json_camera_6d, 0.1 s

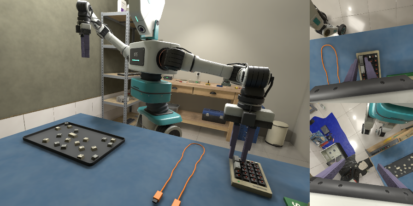R -414 -283 945, -7 97 25, 51 25 -83, 128. L 274 175 527, -8 97 25, 92 16 -35, 25. Camera 316, 8 -97 -25
{"right": {"position": [-0.414, -0.283, 0.945], "rotation": [0.860, -0.062, 0.507, 0.505, 0.249, -0.826], "gripper": 0.128}, "left": {"position": [0.274, 0.175, 0.527], "rotation": [0.379, -0.203, 0.903, 0.922, 0.164, -0.350], "gripper": 0.025}}

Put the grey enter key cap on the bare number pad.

{"right": {"position": [-0.414, -0.283, 0.946], "rotation": [0.860, -0.062, 0.507, 0.506, 0.249, -0.826], "gripper": 0.128}, "left": {"position": [0.273, 0.175, 0.527], "rotation": [0.379, -0.201, 0.903, 0.922, 0.164, -0.351], "gripper": 0.030}}
